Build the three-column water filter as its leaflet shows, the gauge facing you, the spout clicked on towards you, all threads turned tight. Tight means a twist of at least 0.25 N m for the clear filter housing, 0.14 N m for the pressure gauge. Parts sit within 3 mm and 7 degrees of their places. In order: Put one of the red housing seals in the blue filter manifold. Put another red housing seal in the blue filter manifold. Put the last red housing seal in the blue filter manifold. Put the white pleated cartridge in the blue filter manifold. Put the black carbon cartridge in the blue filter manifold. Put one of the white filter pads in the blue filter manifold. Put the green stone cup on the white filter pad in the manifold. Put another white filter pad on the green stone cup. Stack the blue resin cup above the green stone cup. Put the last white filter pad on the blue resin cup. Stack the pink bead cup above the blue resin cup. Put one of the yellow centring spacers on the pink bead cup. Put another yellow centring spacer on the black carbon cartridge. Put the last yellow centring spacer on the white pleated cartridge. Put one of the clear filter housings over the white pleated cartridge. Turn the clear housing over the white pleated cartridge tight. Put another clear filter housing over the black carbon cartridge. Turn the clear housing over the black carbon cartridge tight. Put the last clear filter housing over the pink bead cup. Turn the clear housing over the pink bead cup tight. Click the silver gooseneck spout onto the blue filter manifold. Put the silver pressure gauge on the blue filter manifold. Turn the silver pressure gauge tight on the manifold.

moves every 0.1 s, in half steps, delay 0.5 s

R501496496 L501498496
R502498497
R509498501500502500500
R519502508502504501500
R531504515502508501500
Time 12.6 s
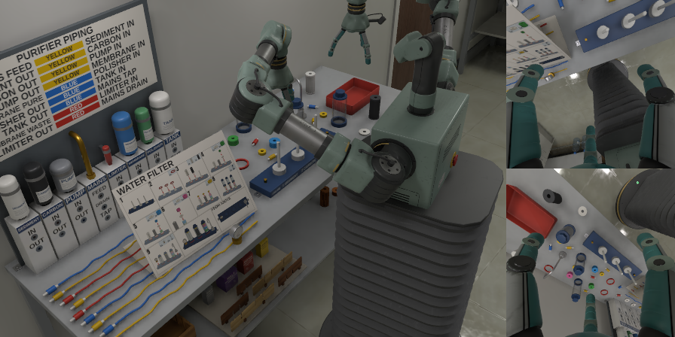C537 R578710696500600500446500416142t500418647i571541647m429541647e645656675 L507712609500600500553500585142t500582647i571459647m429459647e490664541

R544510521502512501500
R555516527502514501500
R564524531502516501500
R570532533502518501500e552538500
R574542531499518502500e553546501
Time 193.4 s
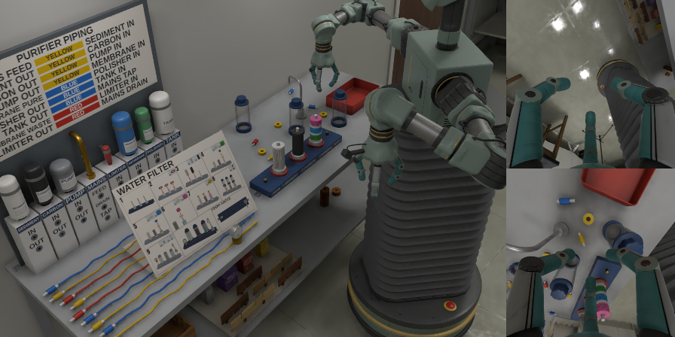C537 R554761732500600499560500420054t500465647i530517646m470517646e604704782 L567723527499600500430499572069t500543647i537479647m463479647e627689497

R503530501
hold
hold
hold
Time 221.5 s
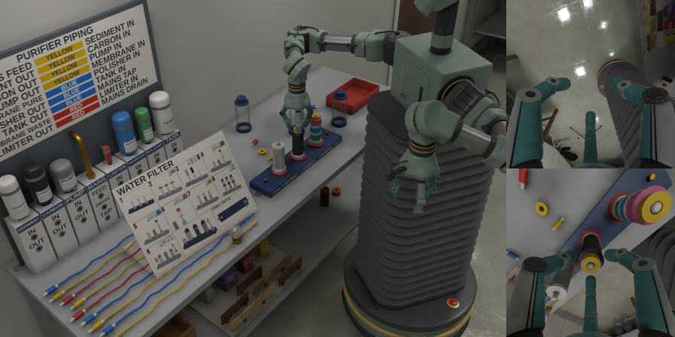C537 R524761660500600500587500451049t500468647i528516647m472517647e533710729 L588723510499600500417499555069t500543647i537479647m463479647e652689493

R409564555
R413576553
R422584546
R437588536
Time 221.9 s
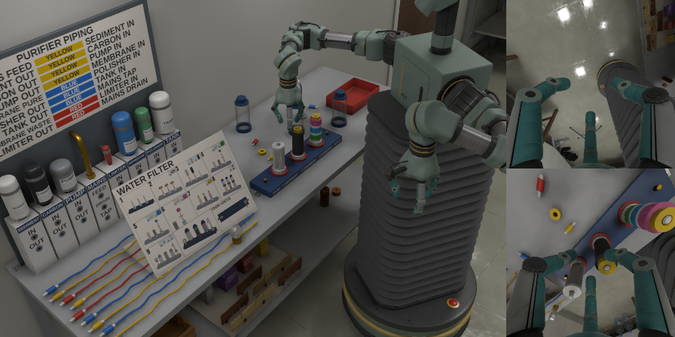C537 R513761666500600500587500451048t500468647i528516647m472517647e535707733 L588723510499600500417499555069t500543647i537479647m463479647e652689493

R453586529
R472570519
R487550509
R498526502
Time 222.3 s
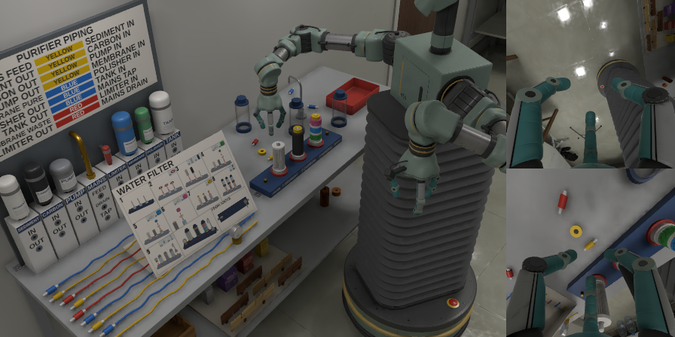C537 R497774675501600500587499451048t500468647i528516647m472517647e536713734 L588723510499600500417499555069t500543647i537479647m463479647e652689493

hold
hold
hold
hold
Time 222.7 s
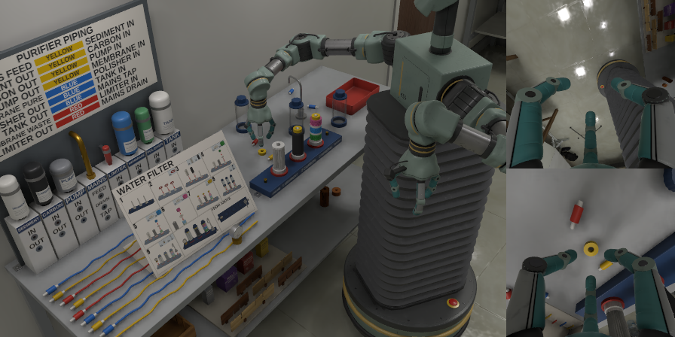C537 R490787679500600500587500451048t500468647i528516647m472517647e536719732 L588723510499600500417500555069t500543647i537479647m463479647e652689493

hold
hold
R502514498
R502532496498500498500
R504548498
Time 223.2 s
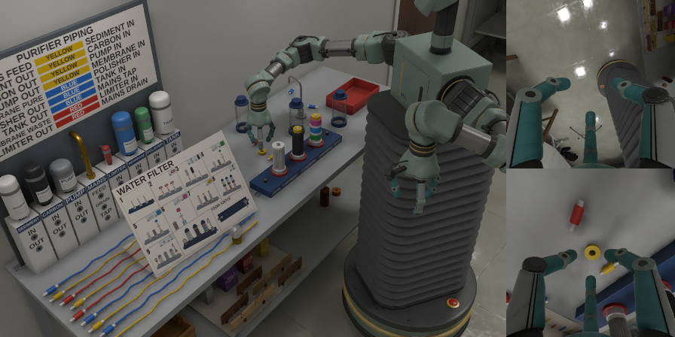C537 R490789679500600500587500451048t500468647i528516647m472517647e536720732 L588723510499600500417499555069t500543647i537479647m463479647e652689493

R502548500
R502538502
R502524500
hold
R502502500
hold
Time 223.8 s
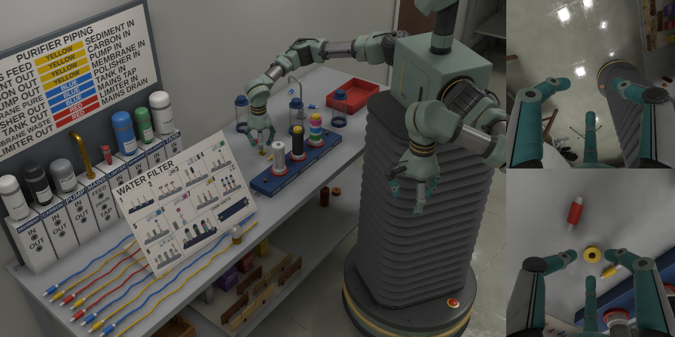C537 R490795678501600499587499451048t500468647i528516647m472517647e536725731 L588723510499600500417499555069t500543647i537479647m463479647e652689493

hold
Rt500509500i492496500m507495500
Rt500512500i489494500m511494500
Rt500513500i489494500m511494500
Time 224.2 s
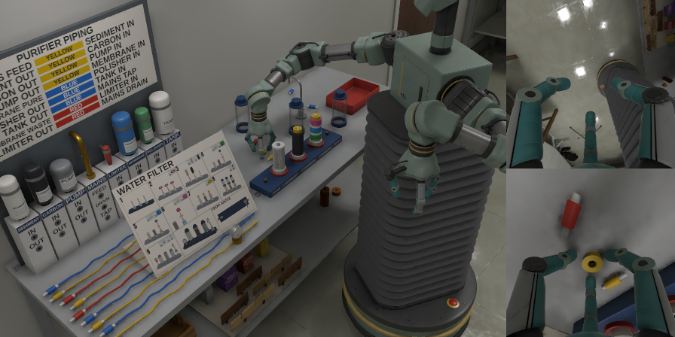C537 R490800678501600499587499451048t500468647i528516647m472517647e536726730 L588723510499600500417499555069t500543647i537479647m463479647e652689494

Rt500502499i497499499m503498499
Rt500506497i492496496m507495496
Rt500509495i487493493m512493493
R502488502t500511496i486492494m514492494
R502468502
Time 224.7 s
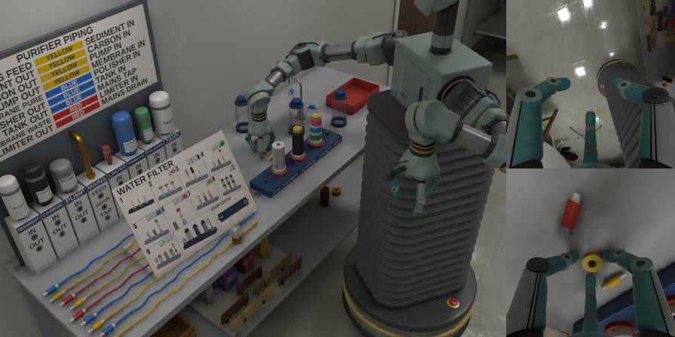C537 R490800678501600499587499451033t500477647i522512647m479512647e536726730 L588723510499600500417499555069t500543647i537479647m463479647e652689494

R504436498
R505408491
R510390479
R515382466
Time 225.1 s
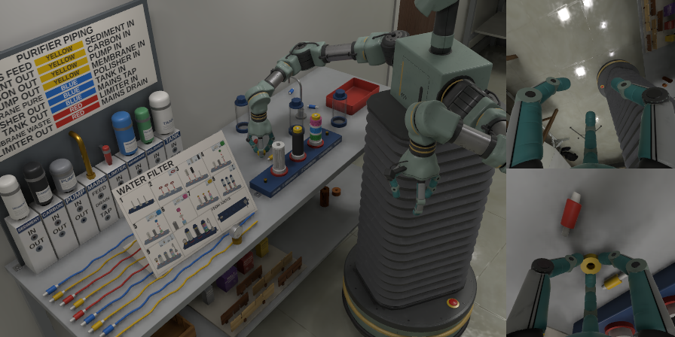C537 R490800678500600499587499451027t500479646i519510646m481511646e536726730 L588723510499600500417500555069t500543647i537479647m463479647e652689494

R521386452
R528394435
R532406420
R537418408
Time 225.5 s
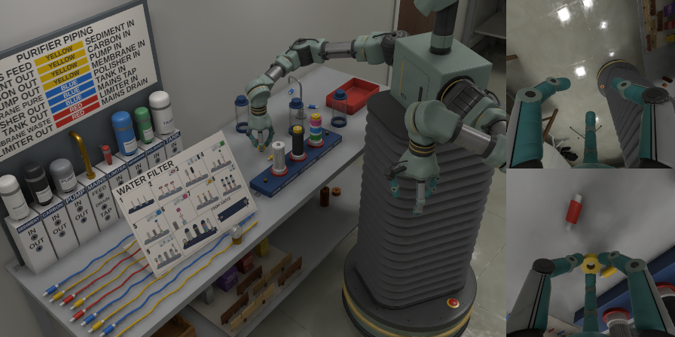C537 R490788677500600499587499451026t500480646i519510646m482511646e535719731 L588723510499600500417500555069t500543647i537479647m463479647e652689494

R541430402
R542440399
R541454406
R536472420
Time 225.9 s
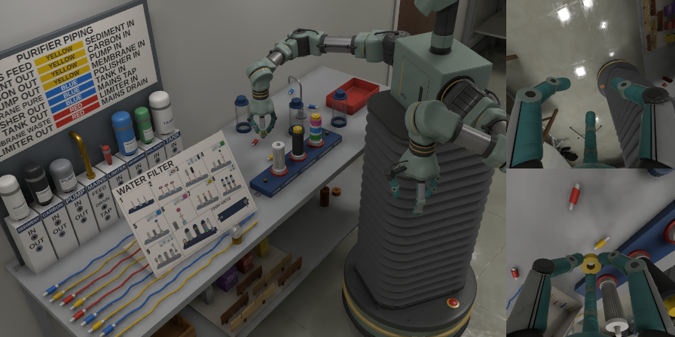C537 R494768667500600499587499451026t500480646i519510646m482511646e532709726 L588723510499600500417500555069t500543647i537479647m463479647e652689493

R527492443500500500500
R515510466
R509516485
R504512498
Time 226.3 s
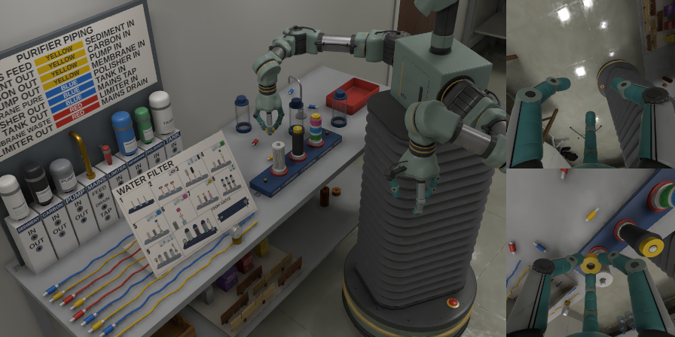C537 R501756649500600500587499451026t500480646i519510646m482511646e527704713 L588723510500600500417500555069t500543647i537479647m463479647e652689493

hold
hold
hold
R502498502
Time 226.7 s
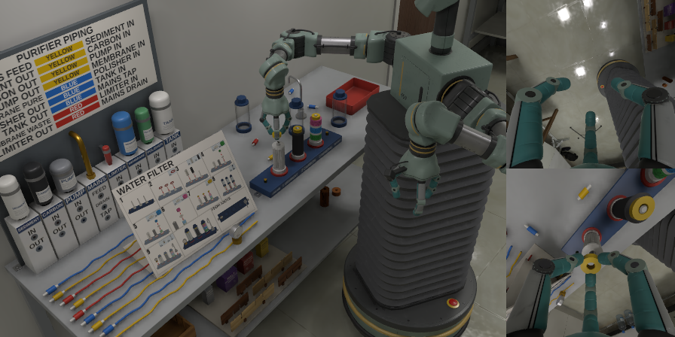C537 R505755639500600500587500451026t500480646i519510646m482511646e525703707 L588723510499600500416499555069t500543647i537479647m463479647e652689493

hold
hold
R502508504
R505518506
R505526506
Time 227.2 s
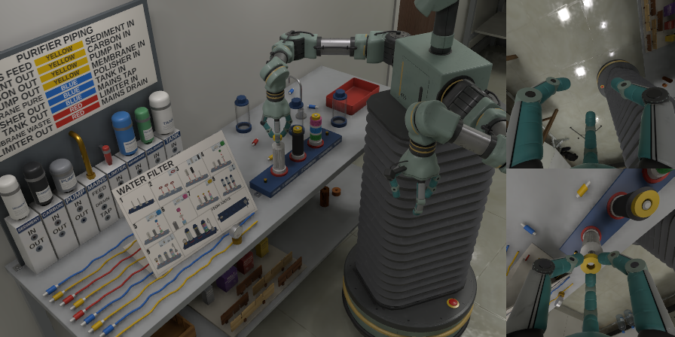C537 R506757639500600500587499451026t500480646i519510646m482511646e525705706 L588723510499600500417499555069t500543647i537479647m463479647e652689493

R502524504
R502520504
R502516504
R502510504
hold
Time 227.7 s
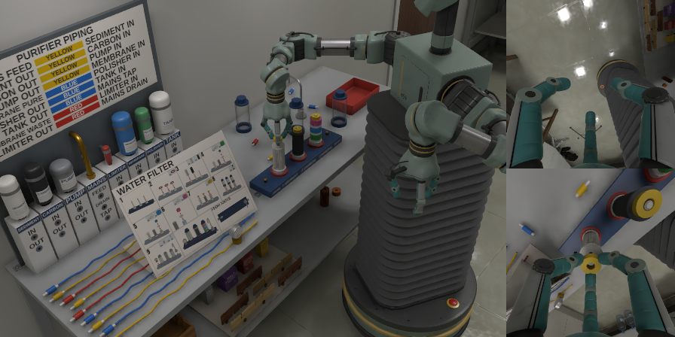C537 R506759639501600500587499451026t500480646i519510646m482511646e525707707 L588723510499600500416499555069t500543647i537479647m463479647e652689493

hold
Rt500508497i491495496m509494496
Rt500503499i497498499m503498499
Rt500499500i501500500m499500500
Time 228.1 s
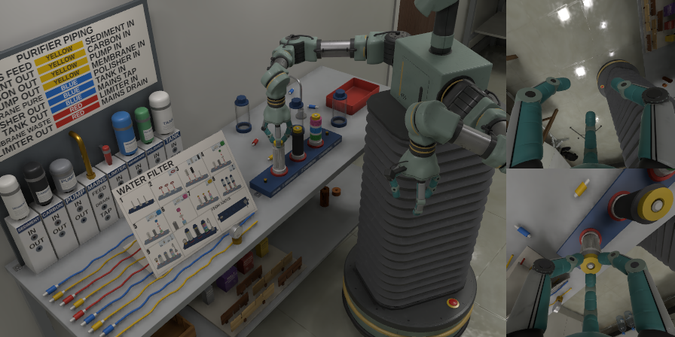C537 R506763639500600500587499451026t500480646i519510646m482511646e525709707 L588723510499600500417499555069t500543647i537479647m463479647e652689493

Rt500498500i502501500m498501500
Rt500497500i503502500m497502500
R502498502t500496500i504502500m496502500
Rt500488500i511507500m489507500
Rt500480500i517510500m479512500
Rt500482500i515509500
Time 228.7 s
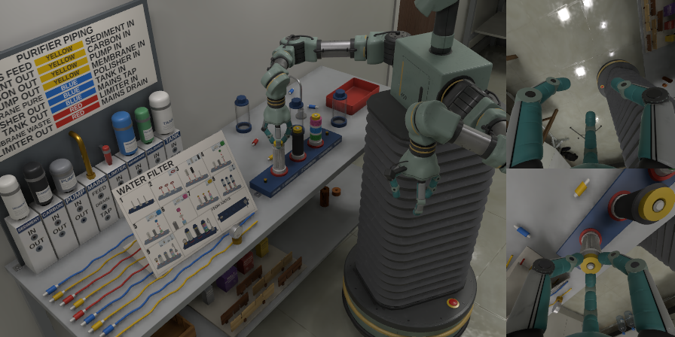C537 R506763639500600500587499451028t500478646i520511646m481511646e525709707 L588723510499600500417499555069t500543647i537479647m463479647e652689493

Ri510506500m489506500
Rm497502500
hold
hold
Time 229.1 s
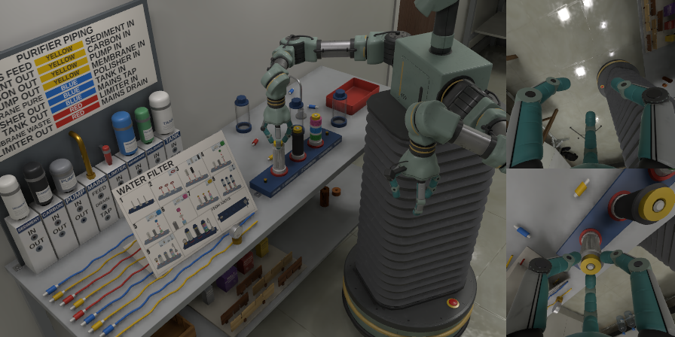C537 R506763639500600500587499451044t500470647i526514646m474515646e525709707 L588723510499600500417499555069t500543647i537479647m463479647e652689494

hold
R500494502
R500478504
R499458508500498500500
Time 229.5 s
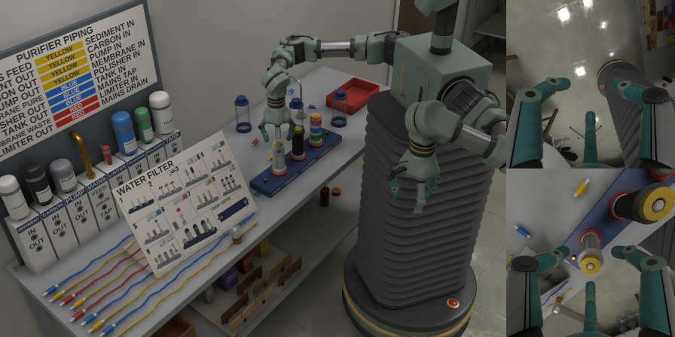C537 R506763639500600500587499451074t500455647i539522646m460523646e525709707 L588723510499600500417499555069t500543647i537479647m463479647e652689494

R496434518500494500500
R489422533500490500500
R481424556500480500500
R471438577500470500500
R465460598500456500500
R459478611500446500500
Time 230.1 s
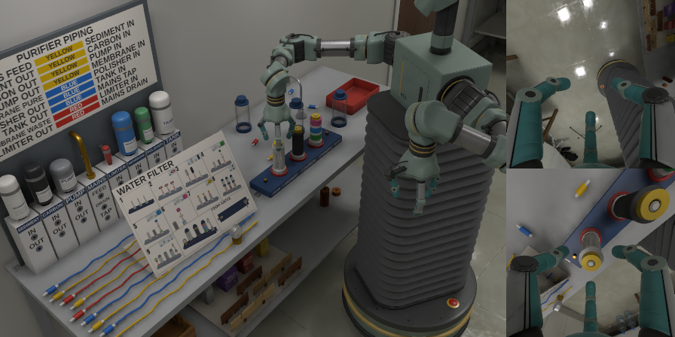C537 R506759640500600500587499451074t500455647i539522646m460523646e525705708 L588723510499600500417499555069t500543647i537479647m463479647e652689493

R457496617500438500500
R457504617500430500500
R457510617500426500500
R457510615500422500500
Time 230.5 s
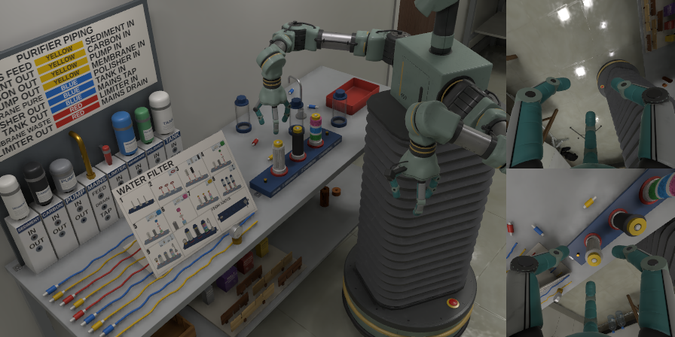C537 R502746650500600500593500464074t500455647i539522646m460523646e528695717 L588723510499600500416499555069t500543647i537479647m463479647e652689493

R455510615500422502500
R457510615500422502500
R457512617500424502500
R457512617500428502500
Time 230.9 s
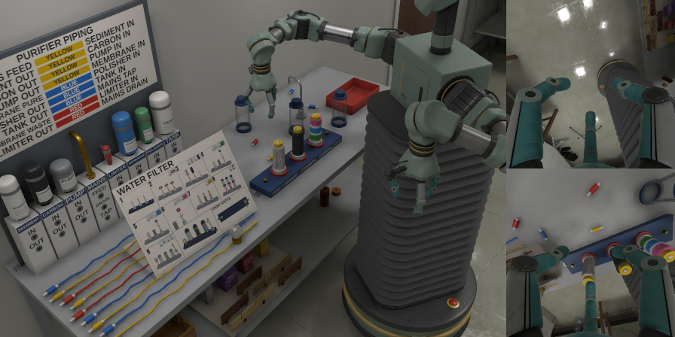C537 R494745670501600500600499504074t500455647i539522646m460523646e534693730 L588723510499600500417499555069t500543647i537479647m463479647e652689493

R457514615500432502500
R457514613502438502500
R460516604502448502500
R467518592502458500500
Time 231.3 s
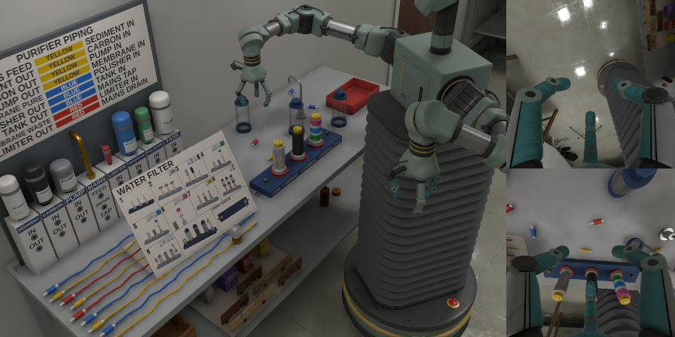C537 R485748691501600499587500550074t500455647i539522646m460523646e539692738 L588723510499600500417499555069t500543647i537479647m463479647e652689493

R476522567500472500500
R486520544500484502500
R494514521
hold
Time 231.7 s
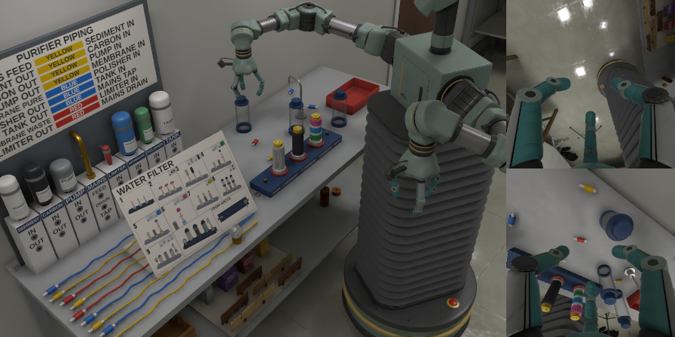C537 R478750710500600499562500578074t500455647i539522646m460523646e541692741 L588723510499600500417499555069t500543647i537479647m463479647e652689493

hold
hold
hold
hold
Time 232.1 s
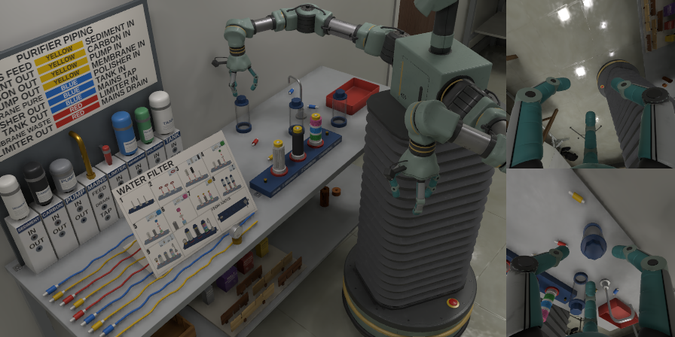C537 R472755724500600500545500589074t500455647i539522646m460523646e541694741 L587723510499600500417500555069t500543647i537479647m463479647e652689493

hold
hold
hold
R504496500
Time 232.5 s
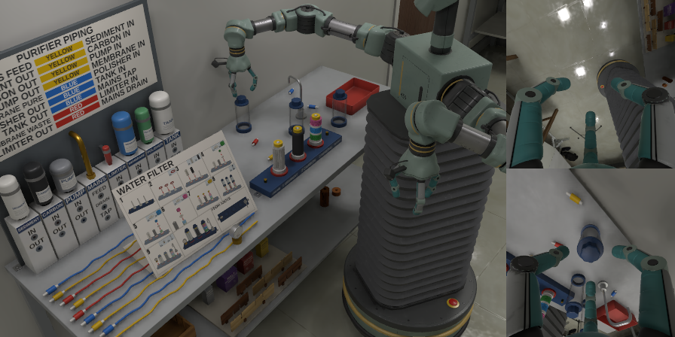C537 R472755724500600500545500589074t500455647i539522646m460523646e541694741 L588723510499600500417500555069t500543647i537479647m463479647e652689493

R504496498
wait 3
R504516500500498498500
R504538500
R504564500
R502574500
R502566502
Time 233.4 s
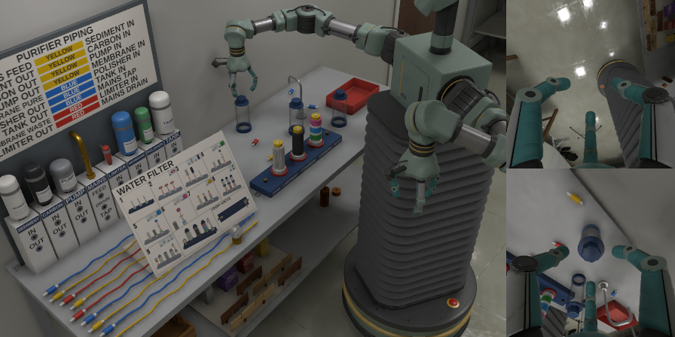C537 R472755724500600500545500589074t500455647i539522646m460523646e541694741 L588723510499600500417500555069t500543647i537479647m463479647e652689493

R502548502
R504524500
R504508500
hold
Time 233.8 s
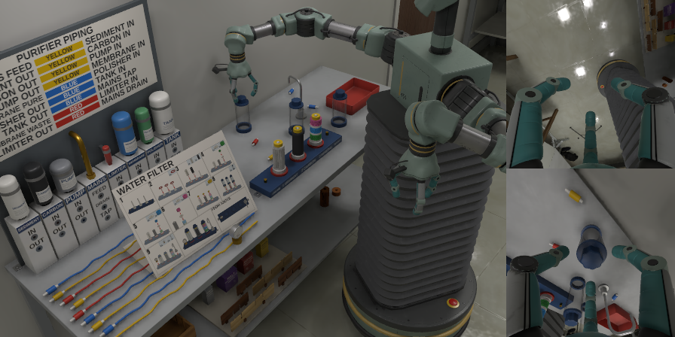C537 R472765724501600500544500590074t500455647i539522646m460523646e540699741 L588723510499600500417500555069t500543647i537479647m463479647e652689493

hold
hold
Rt500508500i493496500m507496500
Rt500512500i490494500m510494500
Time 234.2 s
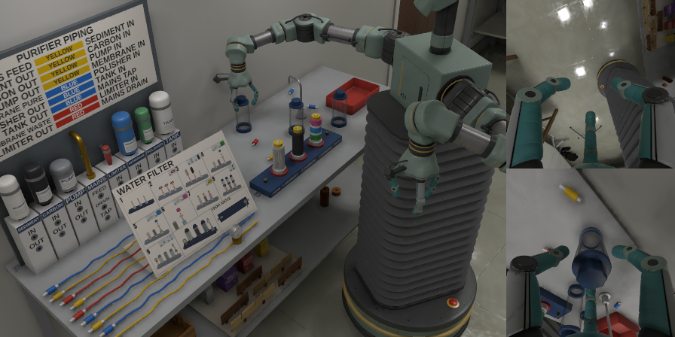C537 R472772724501600500544500590074t500455647i539522646m460523646e540702741 L588723510499600500417500555069t500543647i537479647m463479647e652689493

Rt500512500i490494500m510494500
Rt500505500i491495500m510494500
Rt500500499i501501500m504498500
Rt500506498i494497498m505497498
Rt500515495i483491493m515492494
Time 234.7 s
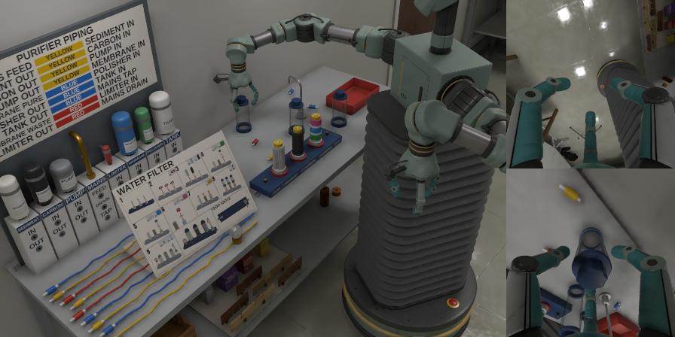C537 R472772724501600500544500590068t500459647i536521646m463521647e540702741 L588723510499600500417500555069t500543647i537479647m463479647e652689493

Rt500522492i472484487m524486488
R502486496t500522492i471483487m526485488
R499466492500498502500m526485488
R492444475500494502500i473484487
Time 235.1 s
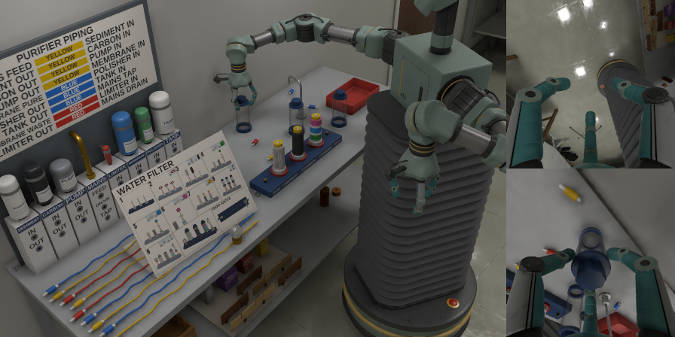C537 R472772724501600500544500590055t500465646i532518647m470517647e540702741 L588723510499600500417500555069t500543647i537479647m463479647e652689493

R481426454500486500500
R473420426500476500500
R467424407500466500500
R469434392500458500500
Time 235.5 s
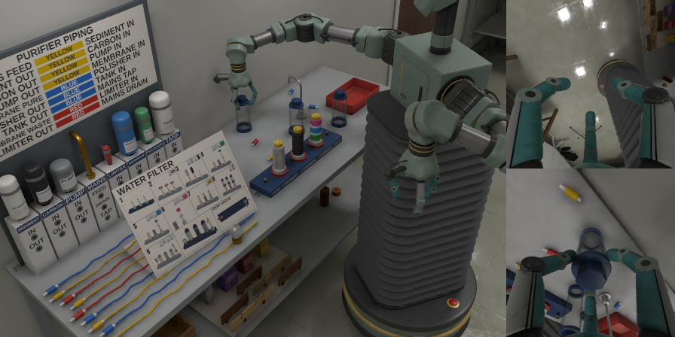C537 R472770723500600500544500590051t500468646i530517646m471516646e540702741 L587723510500600500417500555069t500543647i537479647m463479647e652689493

R473442386500448500500
R483448383500438500500
R493452384500430500500
R505452385500424500500
